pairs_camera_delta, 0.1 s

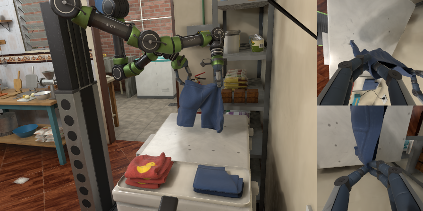R 308 -110 1268, 17 88 45, 20 -48 86, 0, tips 0 -9 145, 12 5 147, -12 5 147. L 148 -122 1354, 32 93 18, 94 -27 -22, 0, tips 0 5 147, 12 -6 147, -12 -6 148. Base. Camera 598, -9 -95 -30

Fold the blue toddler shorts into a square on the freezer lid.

R: position x=+3 y=-2 z=+7 rotation rx=-0.4 ry=+0.0 rz=+0.1 thumb thumb_x=+0 thumb_y=+10 thumb_z=-4 index index_x=+0 index_y=-8 index_z=-4 middle middle_x=+0 middle_y=-10 middle_z=-5 | L: position x=+2 y=-2 z=+7 rotation rx=-0.3 ry=+0.0 rz=+0.1 thumb thumb_x=+0 thumb_y=-15 thumb_z=-7 index index_x=+0 index_y=+10 index_z=-5 middle middle_x=+0 middle_y=+13 middle_z=-6 | base forward=+0 left=+43 turn_left=+0.0
